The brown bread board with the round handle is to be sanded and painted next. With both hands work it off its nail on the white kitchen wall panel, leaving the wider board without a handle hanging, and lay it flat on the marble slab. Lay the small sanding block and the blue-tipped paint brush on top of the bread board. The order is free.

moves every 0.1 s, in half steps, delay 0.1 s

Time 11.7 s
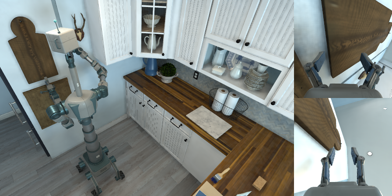C539 R289686666427451451564480425048e386765677 L244769641448440560540420454096e313846556

L493478504
L499478496
R497496497 L504482491
R495496497 L509488486
R493496495 L516488478502500502500
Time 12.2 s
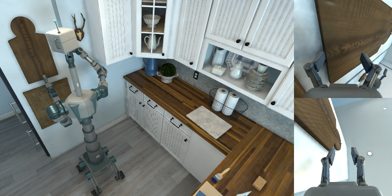C539 R289686666427451451564480425048e386765677 L241765643447440561539420455096e309844558

R491494496 L524486470
R491492496 L529486463505500503500
R489494498 L530486461
R489494498 L530484461505500505500
R487494499 L533484462
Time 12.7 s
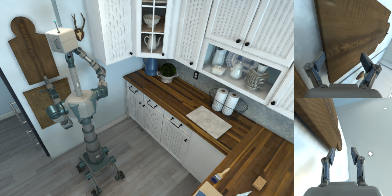C539 R286686667427452451564480426048e383764676 L247764636447440560539420455096e312847553

R487494499500498500500 L533482462505500505500
R487494499 L531482463
R487494499 L531480463505500505500
R487496499 L529480463
R489496498 L529480463507500505500e521504491
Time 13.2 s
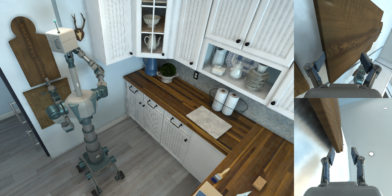C539 R282685668428451450564480426048e379763675 L256763627448439560540421454096e317850546

R489494498 L527480465e521502493
R491494498 L523480473505500505500e513500495
L513484483e504498501
L504486491505500505500
hold
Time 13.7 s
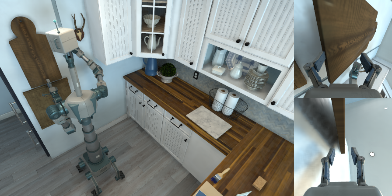C539 R279685669428451450564480426048e376762674 L261761620448438559541421453096e322851542

hold
hold
hold
R507494492
hold
hold
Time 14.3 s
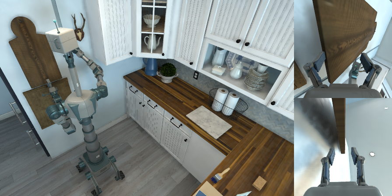C539 R279685669428452451564480426048e376762674 L261761620449438559541422453096e322851541

hold
R494490491
R484484485
R472478475
R467474472500500502500
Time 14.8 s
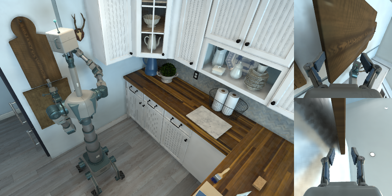C539 R277683668428452450564480426048e375760673 L262761620449438559541422453096e322851541

R467472470
R471476471
R478478476
R486484481
R493490487
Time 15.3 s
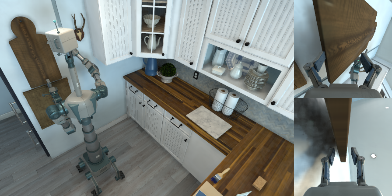C539 R268677662428451450565481426048e366754669 L261761620449438559541422453096e322851541

hold
hold
R505496495500500500460
R505496495500500500460
R505496495500500500460
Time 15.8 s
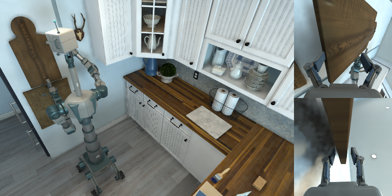C539 R267677661428451450565480426040e365754668 L261761620449438559541422453096e322851541

R505496495500500500468
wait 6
R505496497
hold
hold
L502496502508500507500
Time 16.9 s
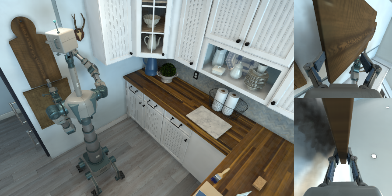C539 R267677662428451450565480426020e365754668 L261761620449438559541422453096e322851541

L503508503510500510500
L497516507513500512500
L490522508515500513500
L480524512520500516500
L476520511523500520500e490492531
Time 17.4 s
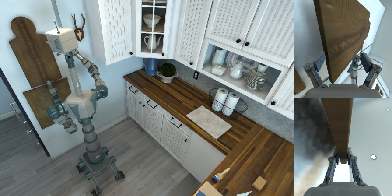C539 R267677662428452451563482425020e365754668 L260765622455427552548432445096e326851543

R507496492 L485512505516500515500e472500514
Le464506493
R507496492 Le464508483
Le464506483
Le464506485
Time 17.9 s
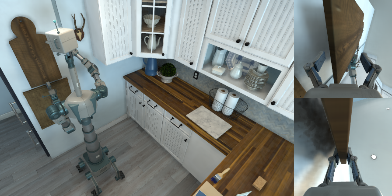C539 R267677662428451451563482425020e365754668 L257767623462419545553441439096e320851544

Le462504486
L502496498e462504486
Le460502486
Le458502485
L503494497e456500485
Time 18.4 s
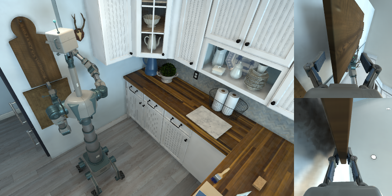C539 R267677662428451451563482425020e365754668 L257768623461419545553441439096e311852539

L495494495509498502474e449496493
L480496494524494505500
L472496492531492503500e451484527
L470490486535490501500
L471484480538488498500
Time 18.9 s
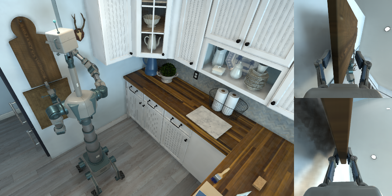C539 R267677662428451451563482425020e366754668 L252767622462412529557453432070e299851538

L471484480538488496500
L473484481536490496500
L473486481534490497500
L478488484528492496500
L487490488520494498500
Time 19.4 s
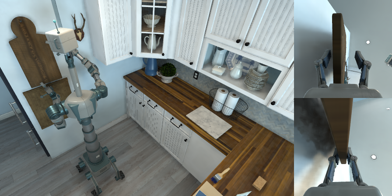C539 R267677662428452451563482425020e366754668 L244764618458409495563475426070e296846552

L494492491512496497500
L501494494506498499500
hold
hold
L503496497500500500460
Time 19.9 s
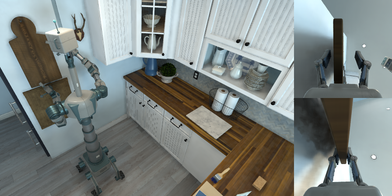C539 R267677662428452451563482425020e366754668 L242764617457411487564480426070e296843557

L503496497500500500460
L503496497500500500460
L503496497500500500460
L503496495500500500468
hold
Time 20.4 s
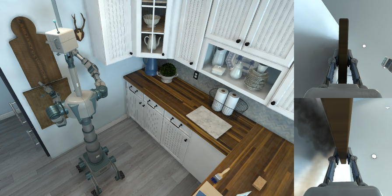C539 R267677662428451450564480426020e366754668 L242764617457411487564480426020e296843557

hold
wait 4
L505494497
hold
hold
hold
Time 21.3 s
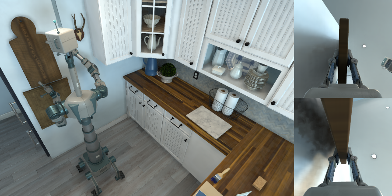C539 R267677662428451450565480426020e365754668 L242764617457411487563480425020e296843556

R507490492 L503488495
R508484490 L507482492
R513482485 L512480487
R520482477 L516480480
R525486472 L520484477
R525486472 L519480475e498504490
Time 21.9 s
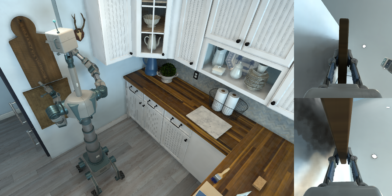C539 R269675660428452451564480426020e367753669 L244762615456411487563479425020e298844555

R523488475 L518482478e498504490
R521492473 L518484478
R522492471 L521488475
R526492468 L524486470
R528492467 L525486472
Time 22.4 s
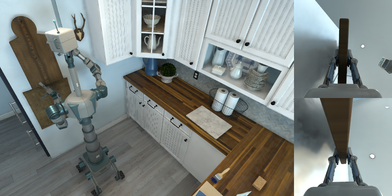C539 R273674655428451451564480426020e372754671 L248761610456411487563480425020e301847552

R524492470 L521486475
R514494481 L513488485
hold
hold
hold
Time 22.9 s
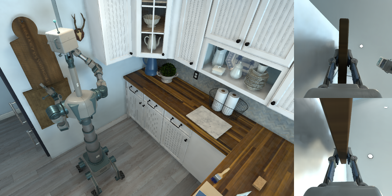C539 R278674650428451451564480426020e375754673 L252761605456411487564480425020e304848549

L501488496 B499500500
B491500498
B476502494
B461504491
B452506489
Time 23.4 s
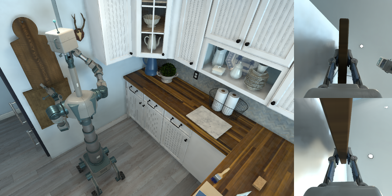C539 R279675650428451452564479426020e379754669 L254762605456411488563479425020e307848545

L510482481500498502500 B449506488
B453505489
B464503492
B480502495
B492499494
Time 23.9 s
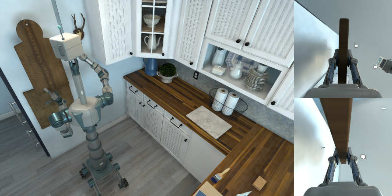C539 R300673628426451454561481423020e397754648 L272760585456411488560481423020e320848528

B492495486
B483490474
B474486460
B466482448
B458479439
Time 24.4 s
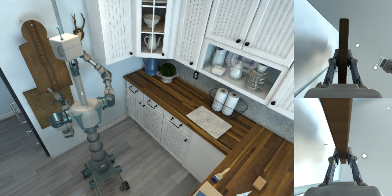C539 R310675633422452460555479419020e414755642 L280762591454411493554479418020e328848527

B452477432
B449477427
B448477424
L494488489 B449477425
B452478429
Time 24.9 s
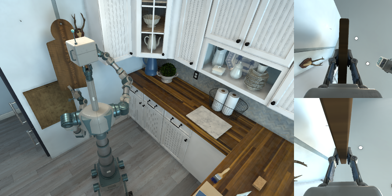C539 R369674633415450481532480408020e467755615 L328761600455411504531480407020e354848527

B455480435
B461482443
B469484454
B478488466
B486493479
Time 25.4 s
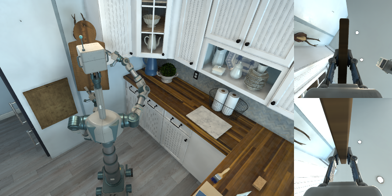C539 R414673618413451501511480403020e505754581 L368760596457411514510480402020e376848520

B495497491
B502498494
B507497489
B510494482
B514491474
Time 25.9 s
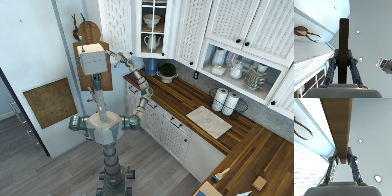C539 R422674618413451506505480402020e515754574 L374761598457411516503480402020e382848523

B517488466
B520486459
B523485453
B526484446
B529482440
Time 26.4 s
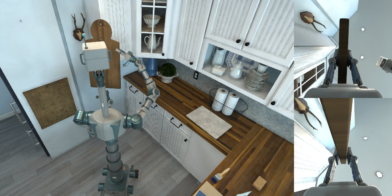C539 R446674627415451517492480402020e531755572 L396761613460411522491480402020e392848536

B531480435
B533478431
B535476427
B537475423
B538474420
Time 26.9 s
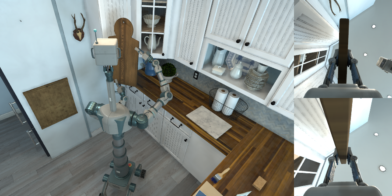C539 R491674635421451538468480407020e560755561 L439761635466411531467480408020e417848561

B539473417
B540472416
B540472416
B540472415
B539472416
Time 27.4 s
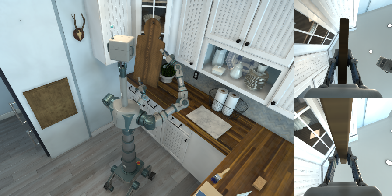C539 R550674630437451560442480421020e592755538 L500761645478411540441480422020e456848581

B539473417
B538474419
B537474422
B536475425
B534477429
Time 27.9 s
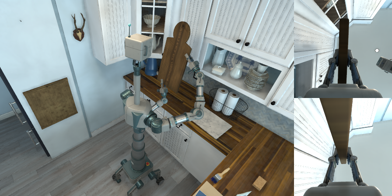C539 R603674607458451576420480443020e615755506 L560761636491411545420480444020e498848589

B531479434
B529480439
B527482444
B524484450
B521487456
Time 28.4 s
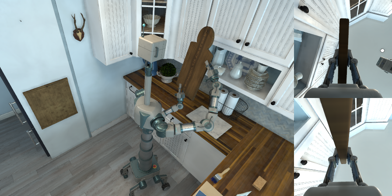C539 R641674574479451584408480465020e627755473 L607761614503411545408480466020e538848584

B518489463
B514491470
B510493478
B507496486
B504498493
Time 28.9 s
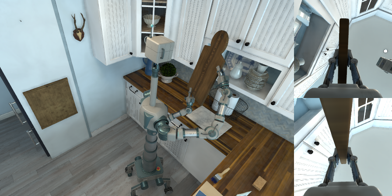C539 R654674558489451586405480476020e629754461 L625761601508411545405480477020e550848581

hold
hold
hold
hold
hold
